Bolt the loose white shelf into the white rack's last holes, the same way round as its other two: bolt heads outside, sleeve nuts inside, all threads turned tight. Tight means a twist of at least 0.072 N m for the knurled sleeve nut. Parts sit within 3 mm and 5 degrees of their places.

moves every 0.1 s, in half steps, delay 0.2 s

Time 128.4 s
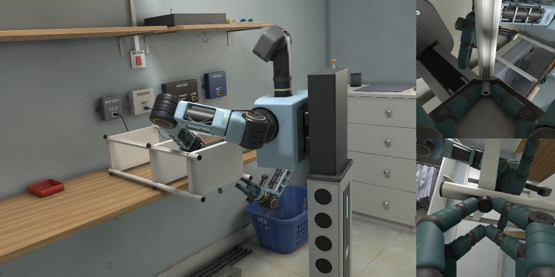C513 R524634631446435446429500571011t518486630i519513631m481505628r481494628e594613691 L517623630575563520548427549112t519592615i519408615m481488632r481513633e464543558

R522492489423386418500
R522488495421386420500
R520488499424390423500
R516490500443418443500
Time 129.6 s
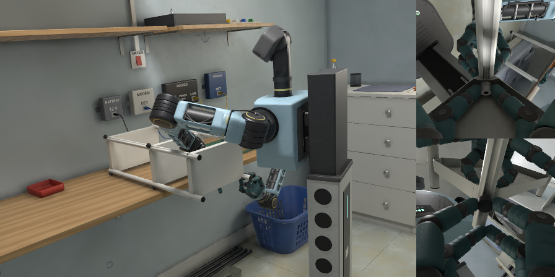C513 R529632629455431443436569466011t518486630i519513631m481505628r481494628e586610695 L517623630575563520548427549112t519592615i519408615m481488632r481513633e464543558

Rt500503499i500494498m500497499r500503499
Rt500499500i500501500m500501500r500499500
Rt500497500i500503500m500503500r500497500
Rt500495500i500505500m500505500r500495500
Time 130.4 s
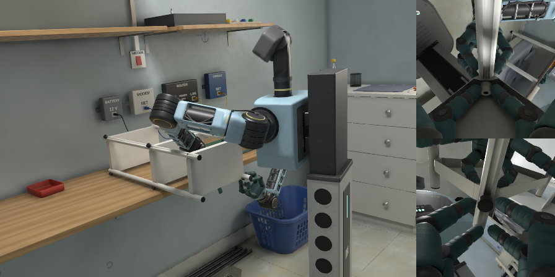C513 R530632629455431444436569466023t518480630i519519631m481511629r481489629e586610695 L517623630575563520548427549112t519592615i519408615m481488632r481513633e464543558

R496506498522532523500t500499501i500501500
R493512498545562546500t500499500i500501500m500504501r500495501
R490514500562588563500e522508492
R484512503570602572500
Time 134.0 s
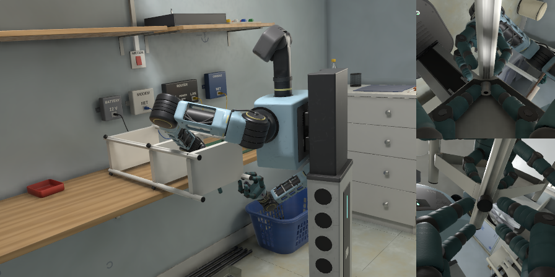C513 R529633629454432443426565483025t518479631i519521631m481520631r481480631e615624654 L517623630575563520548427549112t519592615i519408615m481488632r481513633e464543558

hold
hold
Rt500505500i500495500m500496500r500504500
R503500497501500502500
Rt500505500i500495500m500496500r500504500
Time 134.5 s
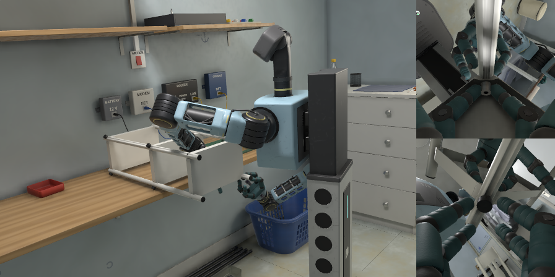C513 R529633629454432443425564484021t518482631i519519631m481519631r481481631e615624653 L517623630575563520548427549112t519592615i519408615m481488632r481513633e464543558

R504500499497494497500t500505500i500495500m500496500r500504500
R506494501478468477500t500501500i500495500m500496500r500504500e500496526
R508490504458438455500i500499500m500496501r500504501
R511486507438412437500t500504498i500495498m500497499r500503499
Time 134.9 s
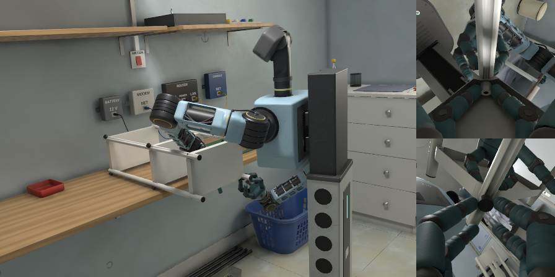C513 R529632629454432443427565480015t518485632i519516632m481515631r481485631e615624654 L517623630575563520548427549112t519592615i519408615m481488632r481513633e464543558

R512484511430398428500t500511496i500487495m500490496r500510496
R509484514427394423500t500516494i500479490m500483491r500517491
R506486516427392423500t500516494i500476489m500482491r500518491
R501488517425392422500i500475488
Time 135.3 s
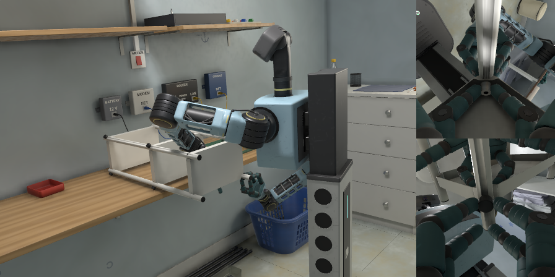C513 R531630630457428446474567431012t518487631i519515631m481506628r481493628e614623662 L517623630575563520548427549112t519592615i519408615m481488632r481513633e464543558

R500490518425392422500
R495492519425392422500
R491494518425392422500e478486552
R488498517424392423500
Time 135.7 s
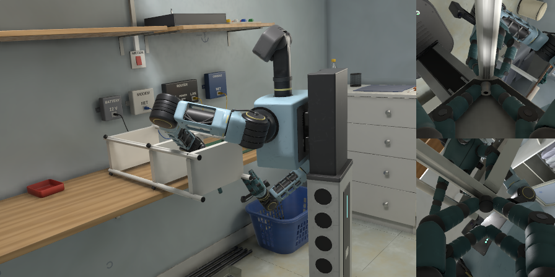C513 R530628633456425451542531415011t518487631i519515631m481505628r481494627e612621670 L517623630575563520548427549112t519592615i519408615m481488632r481513633e464543558

R486500514424392423500
R483504511424392423500
R484506508425390424500
R483508504425390424500
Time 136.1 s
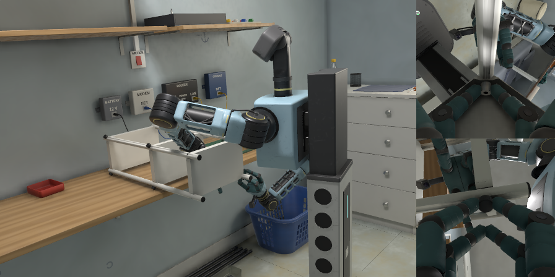C513 R528628636452424456584475451011t518487631i519514631m481505628r481494627e609619677 L517623630575563520548427549112t519592615i519408615m481488632r481513633e464543558

R483512501427390423500
R485514497427392423500
R486514493425392422500
R490514490425392422500
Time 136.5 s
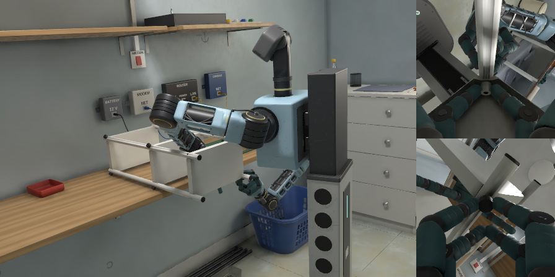C513 R525630636447427457574435519011t518487631i519514631m481505628r481494627e605617682 L517623630575563520548427549112t519592615i519408615m481488632r481513633e464543558

R493514488425392422500
R496514485424392423500
R499514483424392423500
R502512480424392423500e462488526
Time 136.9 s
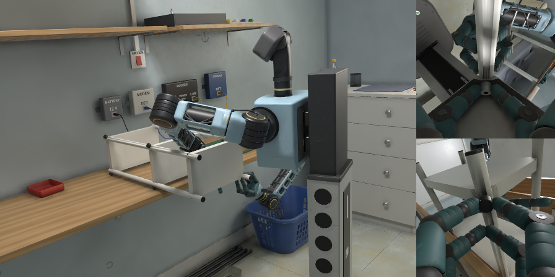C513 R523633634443432453509438578011t518487631i519514631m481505628r481494627e601615686 L517623630575563520548427549112t519592615i519408615m481488632r481513633e464543558

R506510479425390424500
R512506480425390424500
R513504481427390423500
R517500483427390423500
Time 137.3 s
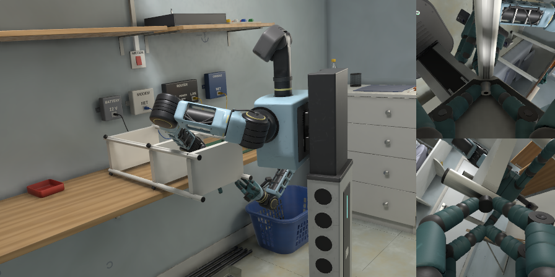C513 R524634631445435448444483581011t518487631i519514631m481505628r481494627e596614690 L517623630575563520548427549112t519592615i519408615m481488632r481513633e464543558

R519498485425392422500
R521494488425392422500
R521492491425392422500
R520488496425392424500
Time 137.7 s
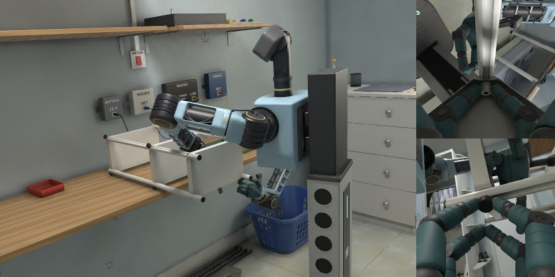C513 R526634629449435444414532541011t518486631i519514631m481505628r481494627e591612693 L517623630575563520548427549112t519592615i519408615m481488632r481513633e464543558

R520488499428396427500
R516490500447422445500
hold
hold
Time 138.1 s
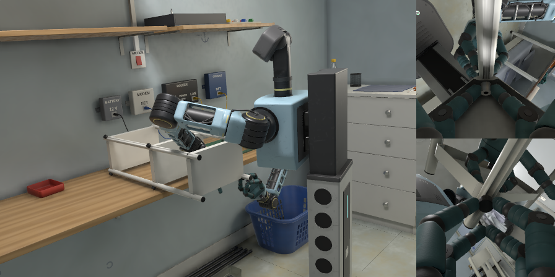C513 R529632629454431443429567476011t518486631i519514631m481505628r481494627e587610694 L517623630575563520548427549112t519592615i519408615m481488632r481513633e464543558

hold
hold
hold
Rt500512495i500482491m500491495r500509495
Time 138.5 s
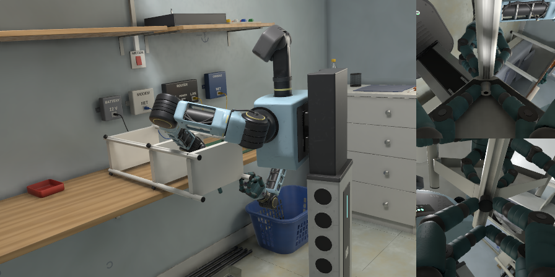C513 R529632629455431443436569467011t518486631i519514631m481505628r481494627e586609695 L517623630575563520548427549112t519592615i519408615m481488632r481513633e464543558

Rt500504499i500494498m500497499r500503499
Rt500499500i500501500m500501500r500499500
Rt500497500i500503500m500503500r500497500
Rt500495500i500505500m500505500r500495500
Rt500493500i500506500m500509502r500491502
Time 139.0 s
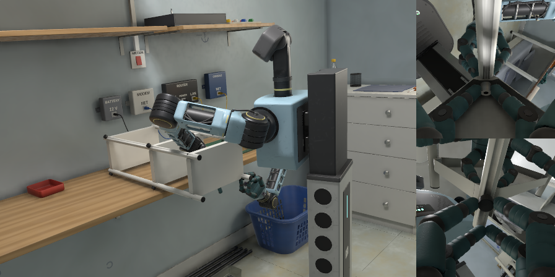C513 R530632629455431443436569467017t518484631i519517632m481508628r481492628e586610695 L517623630575563520548427549112t519592615i519408615m481488632r481513633e464543558

Rt500495500i500504500m500510503r500490503
Rt500498499m500509502r500491502
Rr500494502
Rm500504501
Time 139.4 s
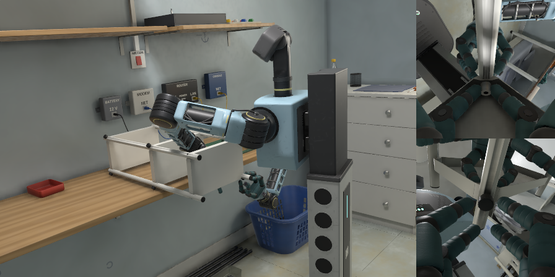C513 R530632629455431443436569467026t518479631i519521632m481517630r481483630e586610695 L517623630575563520548427549112t519592615i519408615m481488632r481513633e464543558

R500500500504506505500i500499500
R497506500522532523500r500499500
R492512499542562545500e512508493
R487516500560588564500e521510491
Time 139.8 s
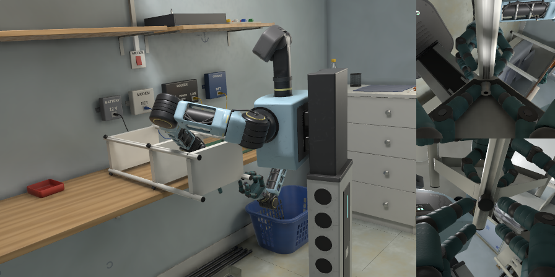C513 R530632629455431443433568471026t518479631i519521632m481520631r481480631e587610695 L517623630575563520548427549112t519592615i519408615m481488632r481513633e464543558

R484514503570602572500e524512488
R483510504573606577500
R482506507576608577500
R483504511576608577500
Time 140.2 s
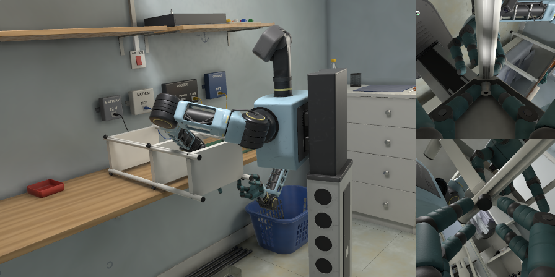C513 R527634629450434444413540529025t518479631i519521632m481520631r481480631e590611693 L517623630575563520548427549112t519592615i519408615m481488632r481513633e464543558

R483500514576608577500
R487498516575608578500
R488494517575608578500
R494492518575608578500
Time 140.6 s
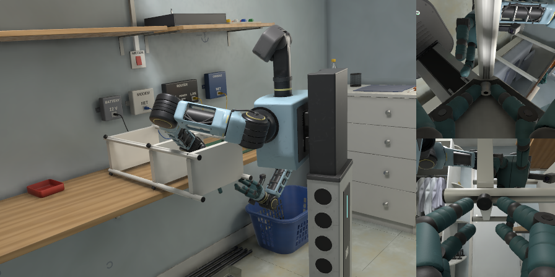C513 R524635632445435448447478582025t518479631i519521632m481520631r481480631e595613690 L517623630575563520548427549112t519592615i519408615m481488632r481513633e464543558

R497488518573610577500
R501486517573610577500
R504484517573610577500
R509484514576608577500e526510478
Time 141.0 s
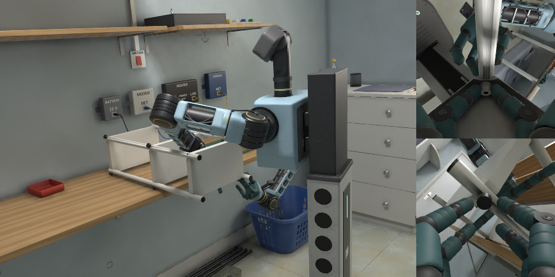C513 R523633635444432453505440580025t518479631i519521632m481520631r481480631e600615687 L517623630575563520548427549112t519592615i519408615m481488632r481513633e464543558

R512484511576608577500e523510478
R515484506576608577500
R518484503575608578500
R520486499575608578500
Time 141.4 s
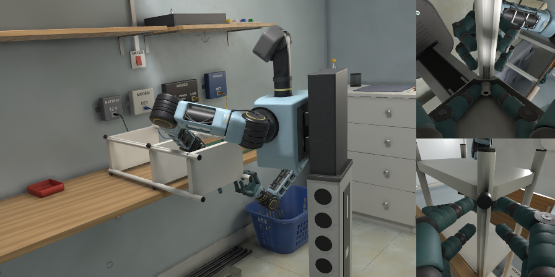C513 R525630637447428456572434522025t518479631i519521632m481520631r481480631e604617683 L517623630575563520548427549112t519592615i519408615m481488632r481513633e464543558

R520488496573608577500
R519492492573608577500
R521494488575608578500
R519498485575608578500
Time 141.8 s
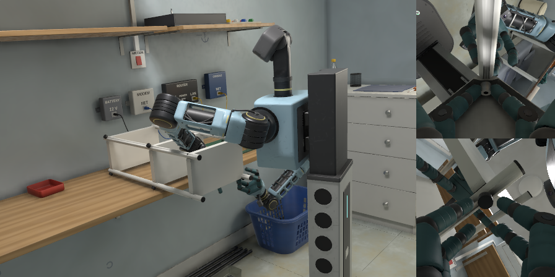C513 R528629637451425456586466462025t518479631i519521632m481520631r481480631e608619678 L517623630575563520548427549112t519592615i519408615m481488632r481513633e464543558

R517500483575608578500e520512461
R515504480575608578500e517510460
R512506480575608578500
R506508479575608578500
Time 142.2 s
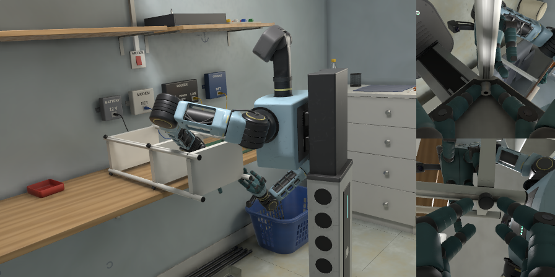C513 R531629634457424451545529416025t518479631i519521632m481520631r481480631e612621672 L517623630575563520548427549112t519592615i519408615m481488632r481513633e464543558

R503512479575608578500
R499514480575608578500
R496514483575608578500
R490514485575608578500
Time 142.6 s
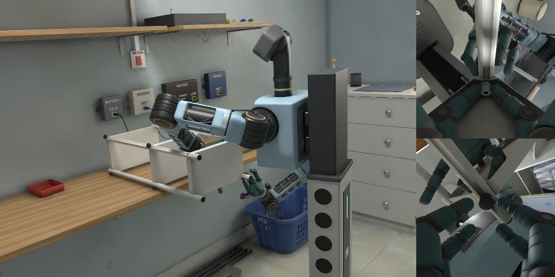C513 R531630631458427446486564425025t518479631i519521632m481520631r481480631e614622664 L517623630575563520548427549112t519592615i519408615m481488632r481513633e464543558

R487512487571604574500
R490508490553576555500
R493504495531546531500
hold
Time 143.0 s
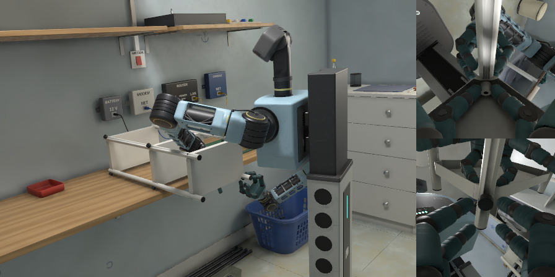C513 R529632629455431443430567475025t518479631i519521632m481520631r481480631e615624655 L517623630575563520548427549112t519592615i519408615m481488632r481513633e464543558

hold
hold
hold
Rt500505500i500494499m500495500r500505500
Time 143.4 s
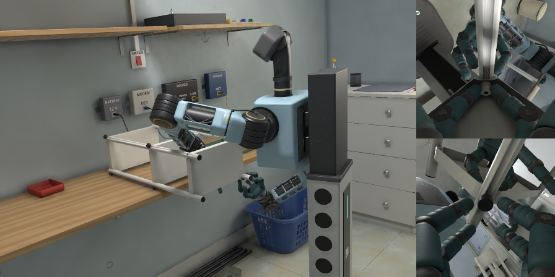C513 R529633629454432443425564485025t518479631i519521632m481520631r481480631e615624653 L517623630575563520548427549112t519592615i519408615m481488632r481513633e464543558

Rt500509500
Rt500506501i500494500m500495500
R502498499495494497500t500504500i500495500m500495500r500505500
R504494499477468478500t500498500i500501500m500495500r500505500e497498525
R508490504456436456500t500504498i500494497m500495498r500505498
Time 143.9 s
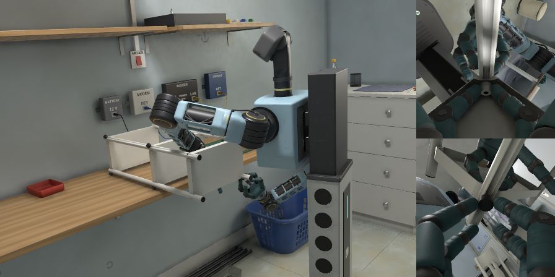C513 R529633629454432443425564484015t518485631i519516632m481515631r481485631e615624653 L517623630575563520548427549112t519592615i519408615m481488632r481513633e464543558

R511486507438410437500t500510496i500486494m500488495r500511495
R512484511430398428500t500516494i500478490m500482491r500518491
R509486514428394425500t500515494i500478490m500484491r500516492
R506486516427392423500t501515494i500477490m500487493
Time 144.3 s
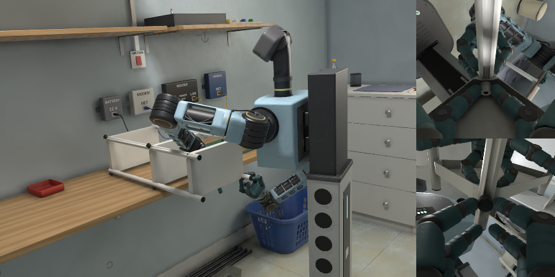C513 R530631630457429445458570442012t518486630i519515631m481506628r481494628e614623660 L517623630575563520548427549112t519592615i519408615m481488632r481513633e464543558

R500488518427392423500
R498490520425392422500
R494492518425392422500t500514494i500477489
R491494518425392422500
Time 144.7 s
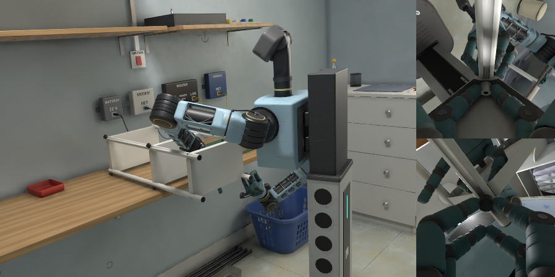C513 R531629632457425449517549414011t519487630i519515631m481505628r481494628e613622668 L517623630575563520548427549112t519592615i519408615m481488632r481513633e464543558

R487498516424392423500
R486502514424392423500e473486546
R483504511425392424500e471486544
R481506508425390424500
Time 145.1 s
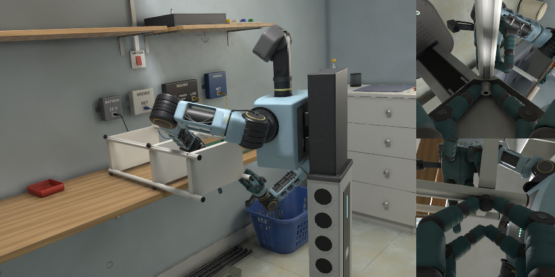C513 R528628635453424455578489438011t519487630i519514631m481505628r481494628e610620675 L517623630575563520548427549112t519592615i519408615m481488632r481513633e464543558

R483510504427390423500
R483512501425390422500
R485514497425392422500
R486514493425392422500
